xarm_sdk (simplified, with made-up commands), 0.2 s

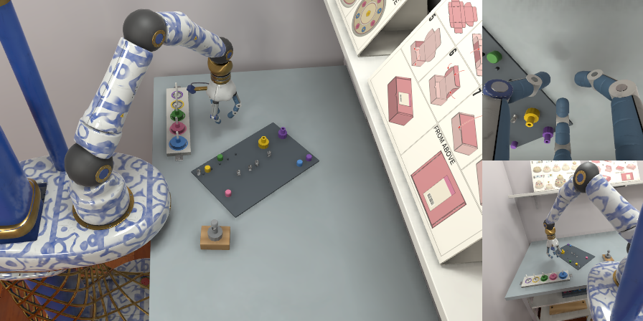R 399 347 86, -1 0 -100, 49 87 0, 35, tips 0 -25 146, 22 12 147, -22 13 147. Base. Camera 337 -819 1220, 7 65 -76, 99 -10 0
arm.set_servo_cartesian([399.4, 346.5, 85.8, -179.8, -0.2, 150.3])
arm.set_gripper_position(209)
arm.move_thumb(0.0, -25.5, 146.1)
arm.move_index(22.3, 12.3, 146.7)
arm.move_middle(-22.0, 12.7, 146.7)
base.move(0.0, 0.0, 0.0)

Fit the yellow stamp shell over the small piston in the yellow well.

arm.set_servo_cartesian([448.4, 318.6, 79.4, -179.9, 0.0, 150.3])
arm.set_gripper_position(210)
arm.move_thumb(0.0, -24.7, 146.1)
arm.move_index(22.4, 12.2, 146.7)
arm.move_middle(-22.0, 12.5, 146.7)
